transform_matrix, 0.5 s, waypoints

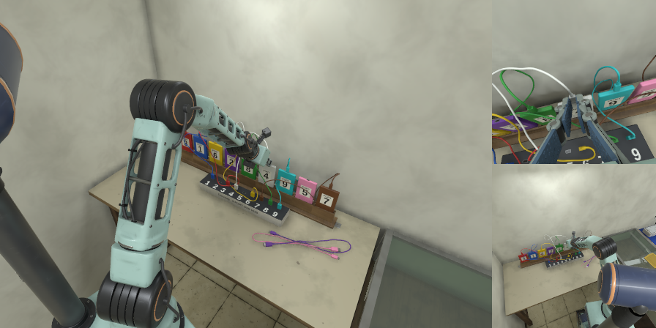R 659 210 185, 69 16 -71, 22 -97 0, 11. Base. Camera -33 -328 865, 57 53 -62, 70 -71 3
matrix: 0.692 0.222 0.687 0.659 0.156 -0.975 0.158 0.210 0.705 -0.002 -0.709 0.185; gripper: 0.011
base: 0.000 0.000 0.000

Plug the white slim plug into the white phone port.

matrix: 0.690 0.224 0.688 0.659 0.156 -0.975 0.161 0.210 0.707 -0.003 -0.708 0.195; gripper: 0.000
